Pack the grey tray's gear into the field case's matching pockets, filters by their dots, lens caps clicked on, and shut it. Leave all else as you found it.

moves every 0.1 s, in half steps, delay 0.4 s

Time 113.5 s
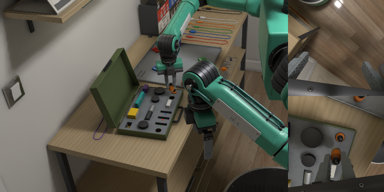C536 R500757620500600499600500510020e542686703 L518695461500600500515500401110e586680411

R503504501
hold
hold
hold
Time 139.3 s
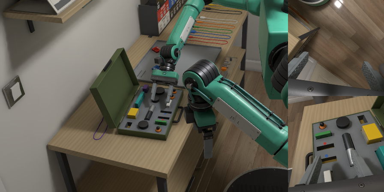C536 R487758602471563428407500537060e549687709 L518695461500600500515500401110e586679411

R499500632496516501500
R499498630496516501500
R499498630497516503500
R499500630497516503500
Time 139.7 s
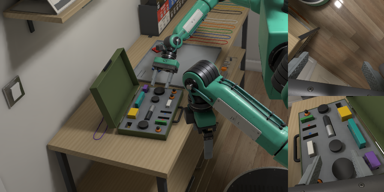C536 R486758629463561430412500547060e570690723 L518695461500600500515500401110e586680411

R499500630496516501500e556496514
R497502630496514501500e546492511
R497506624499512503500
R498514604499510503500
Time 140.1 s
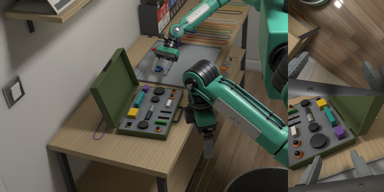C536 R487758656454559434418500557060e589693730 L518695461500600500515500401110e586680411

R499522577
R501528551500504500500
R500530532
R501526515
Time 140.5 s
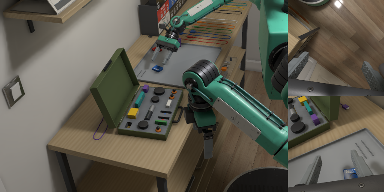C536 R486759683447557437424500565060e599692732 L518695461500600500515500401110e586680411

R502520506
R502512499
R502508499
hold
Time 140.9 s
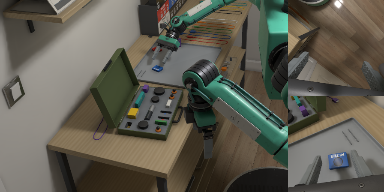C536 R486766693445557438425500566060e601694732 L518695461500600500515500401110e586680411

hold
hold
hold
R501512497498502501500
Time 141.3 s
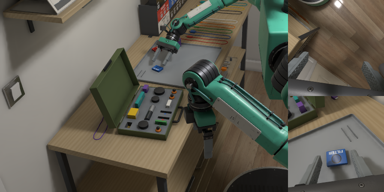C536 R487768693445557438425500566060e600695732 L518695461500600500515500401110e586680411

R503524497
R503528497
R502520499501500502500
R502512499
R502502499
